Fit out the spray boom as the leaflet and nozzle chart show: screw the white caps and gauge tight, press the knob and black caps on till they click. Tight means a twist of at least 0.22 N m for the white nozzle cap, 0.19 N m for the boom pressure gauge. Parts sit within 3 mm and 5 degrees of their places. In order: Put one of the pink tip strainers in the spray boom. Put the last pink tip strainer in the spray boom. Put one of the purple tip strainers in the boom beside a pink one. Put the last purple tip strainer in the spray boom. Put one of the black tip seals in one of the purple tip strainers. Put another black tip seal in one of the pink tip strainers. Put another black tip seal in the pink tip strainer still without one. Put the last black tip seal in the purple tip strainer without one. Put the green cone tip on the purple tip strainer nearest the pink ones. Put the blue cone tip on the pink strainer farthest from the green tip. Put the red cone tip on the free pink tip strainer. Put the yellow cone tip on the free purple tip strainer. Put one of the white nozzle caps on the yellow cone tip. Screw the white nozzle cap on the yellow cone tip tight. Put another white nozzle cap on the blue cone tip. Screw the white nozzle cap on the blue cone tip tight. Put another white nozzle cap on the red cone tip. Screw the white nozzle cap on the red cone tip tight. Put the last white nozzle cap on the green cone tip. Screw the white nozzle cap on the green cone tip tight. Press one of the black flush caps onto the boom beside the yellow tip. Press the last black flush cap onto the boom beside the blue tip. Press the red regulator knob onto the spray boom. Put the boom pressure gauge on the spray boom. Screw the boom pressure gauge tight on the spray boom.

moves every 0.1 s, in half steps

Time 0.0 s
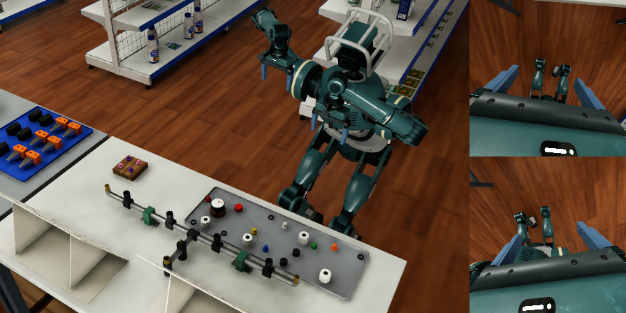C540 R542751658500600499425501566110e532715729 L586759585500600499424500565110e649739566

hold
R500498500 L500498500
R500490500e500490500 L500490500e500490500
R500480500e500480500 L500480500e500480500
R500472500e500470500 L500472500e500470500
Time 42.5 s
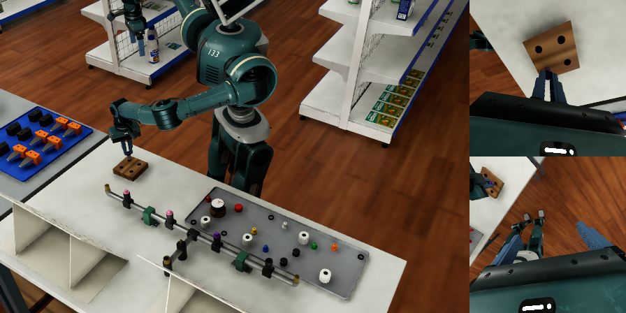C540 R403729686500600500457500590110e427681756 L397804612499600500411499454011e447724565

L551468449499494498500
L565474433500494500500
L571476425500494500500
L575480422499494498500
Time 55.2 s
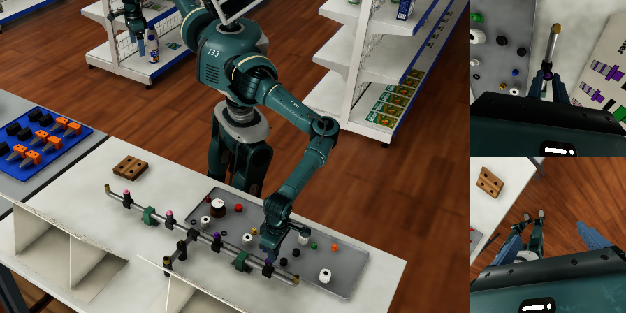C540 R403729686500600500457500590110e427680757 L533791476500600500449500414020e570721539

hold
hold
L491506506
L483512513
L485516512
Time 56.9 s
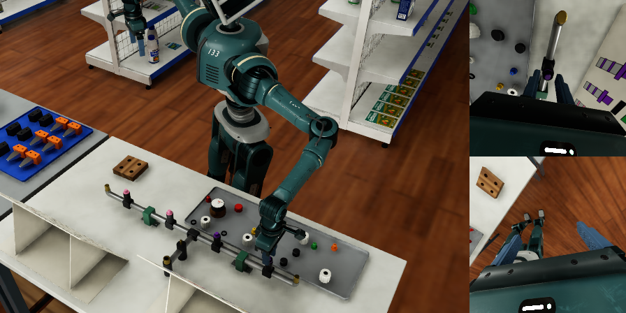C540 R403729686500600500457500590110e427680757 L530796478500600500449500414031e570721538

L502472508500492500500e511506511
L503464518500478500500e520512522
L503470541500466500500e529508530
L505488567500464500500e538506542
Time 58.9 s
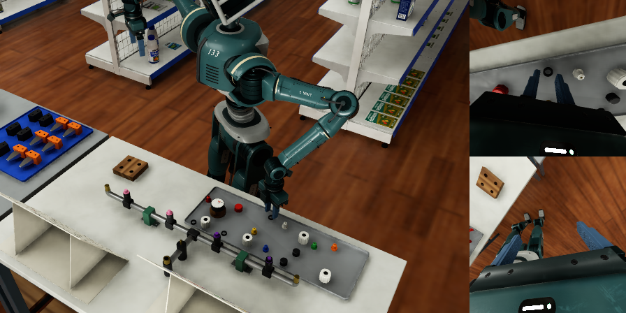C540 R403729686500600500457500590110e427681757 L536816543500600500558500419031e589712563

hold
hold
hold
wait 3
L502512499
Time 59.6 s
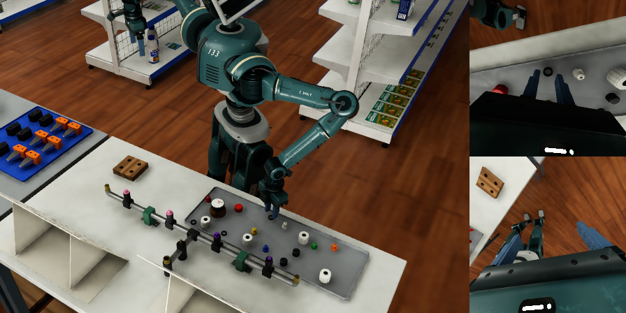C540 R403729686500600500457500590110e427680757 L536816543500600500558500419031e589712563

L502522499
L501522498
L499518498
L500510500
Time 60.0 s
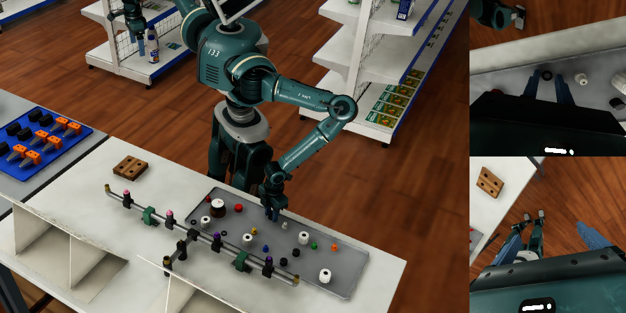C540 R403729686500600500457500590110e427680757 L536821543500600500558500419031e588714561

hold
hold
L500500500500500500486
hold
hold
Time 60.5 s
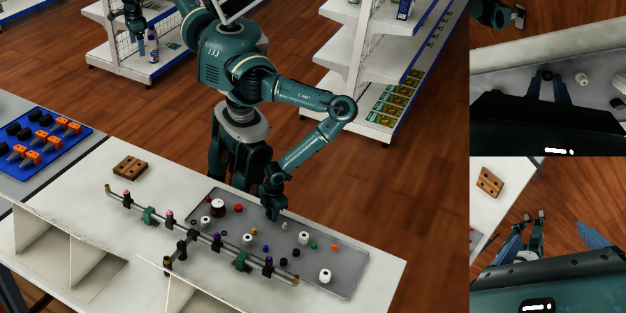C540 R403729686500600500457500590110e427680757 L536821543500600500558500419020e587714561

hold
hold
L500500500500500500496
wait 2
L500488500
L496476501
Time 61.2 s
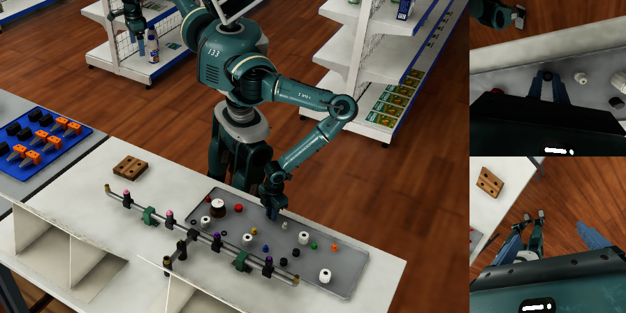C540 R403729686500600500457500590110e427680757 L536819543500600500558500419020e588714561

L476466502
L453462504
L429460504e481518468
L410462505e463518439
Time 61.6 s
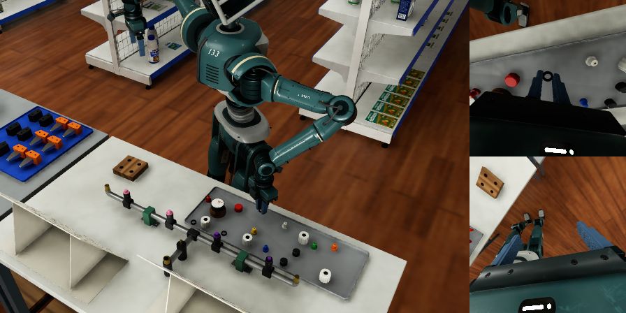C540 R403729686500600500457500590110e427681757 L524811543500600500558500419020e586714558

L401466508e438502407
L397470509e415488390
L397472509e401488394
L397474509e402498412
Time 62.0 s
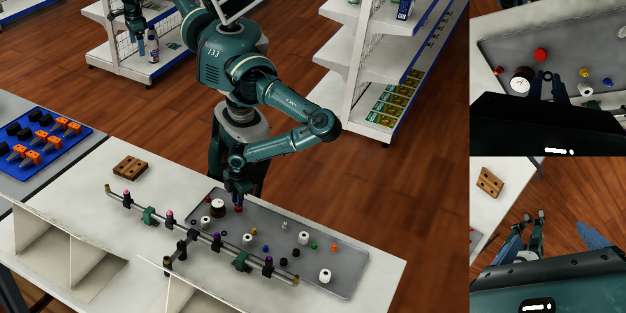C540 R403729686500600500457500590110e427680756 L502804545500600500558500419020e570713537

L395476511
L397476509
L396476507
L396478507
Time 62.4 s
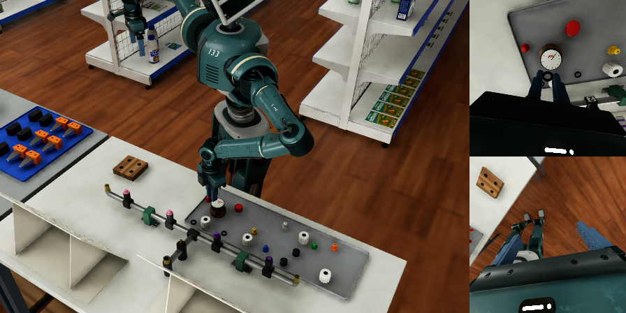C540 R403729686500600500457500590110e427680756 L480799546500600500558500419020e547715523

L394478507
L394480507
L396480507
L396482507e395488493
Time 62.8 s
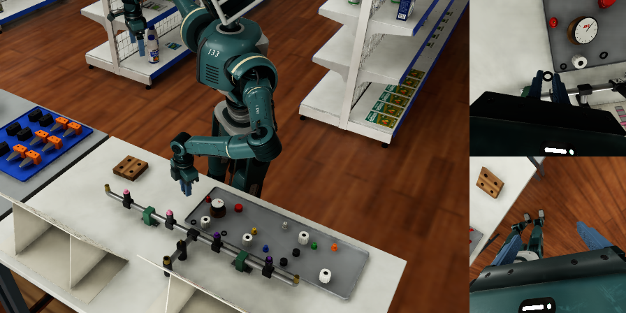C540 R403729686500600500457500590110e427680756 L460795548500600500558499419020e524715518

L394482507e397486501
L394482507
L395484509
L395486509
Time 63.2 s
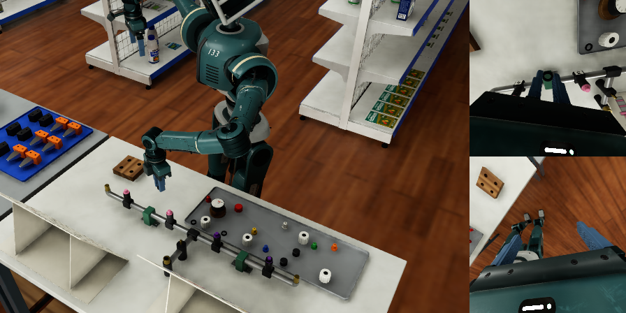C540 R403729686500600500457500590110e427680756 L435791549500600500558500419020e501713519

L396488507
L398490506
L413496507
L431500506
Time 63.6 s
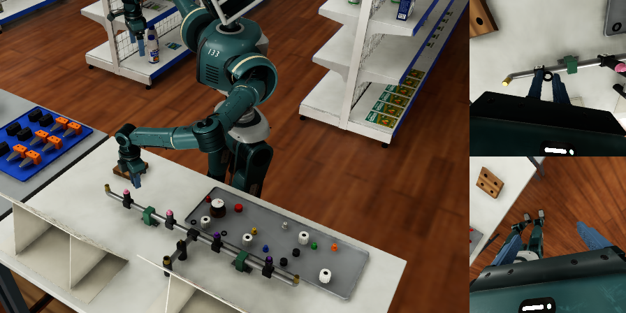C540 R403729686500600500457500590110e427680756 L415789551501600500558500419020e483714526

L455504502
L475506500
hold
hold
hold
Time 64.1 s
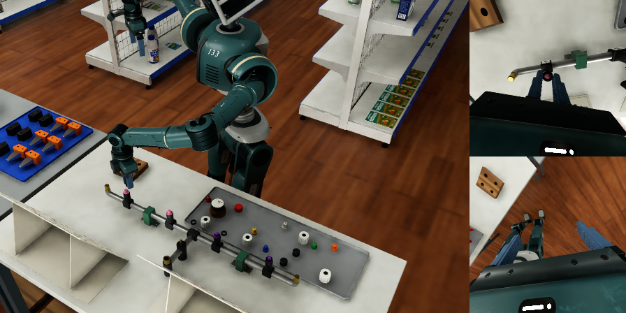C540 R403729686500600500457500590110e427680756 L410790551500600500558500419020e478715529

L500500500
hold
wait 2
L490506494
L482514488
